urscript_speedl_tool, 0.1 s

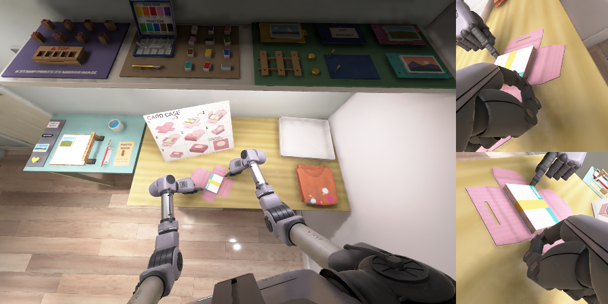R 45 920 231, -2 100 -1, -99 -2 -16, 0, tips 32 78 94, 26 109 123, 5 40 64, -11 38 58, -27 36 55. L -218 921 124, 0 100 1, -97 1 -26, 0, tips 33 -78 94, 27 -112 121, 5 -40 64, -11 -38 58, -27 -36 55. Base. Camera 928, 0 93 37, 100 0 0

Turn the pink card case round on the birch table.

speedl(in_tool([-0.030, 0.044, -0.001, -0.01, 0.03, 0.12]), a=5) # right
rq_move(255) # right
set_thumb([0.000, 0.000, 0.000]) # right
set_index([0.000, 0.000, 0.000]) # right
set_middle([0.000, 0.000, 0.000]) # right
set_ring([0.000, 0.000, 0.000]) # right
set_little([0.000, 0.000, 0.000]) # right
speedl(in_tool([0.082, -0.020, 0.001, 0.00, 0.00, 0.00]), a=5) # left
rq_move(255) # left
set_thumb([0.000, 0.000, 0.000]) # left
set_index([0.000, 0.000, 0.000]) # left
set_middle([0.000, 0.000, 0.000]) # left
set_ring([0.000, 0.000, 0.000]) # left
set_little([0.000, 0.000, 0.000]) # left
set_base([0.000, 0.000, 0.00])
